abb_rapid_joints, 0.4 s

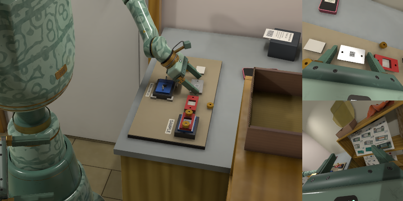R joints -24 48 40 106 -71 62 -61, 407 -446 384, 80 60 -10, 52 -76 -37, 110. L joints 18 58 -62 92 -3 -47 -69, 443 410 37, 72 18 -66, 25 -97 0, 90. Torso joints 453. Base. Camera 860 -967 1071, -31 72 -62, 92 40 1
T_ROB_R: MoveAbsJ [-23.5,47.6,40.2,106.2,-70.8,62.0,-61.4], vmax, fine, tool0;
T_ROB_R: g_MoveTo 110.0;
T_ROB_L: MoveAbsJ [18.2,57.7,-61.8,92.0,-3.1,-47.2,-69.4], vmax, fine, tool0;
T_ROB_L: g_MoveTo 90.4;
Set_torso [453.1];
Set_base [0.0,0.0,0.0];

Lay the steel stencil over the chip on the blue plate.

T_ROB_L: MoveAbsJ [18.2,57.7,-61.8,92.1,-3.0,-47.3,-69.4], vmax, fine, tool0;
T_ROB_L: g_MoveTo 87.4;
Set_base [-0.1,0.0,0.0];
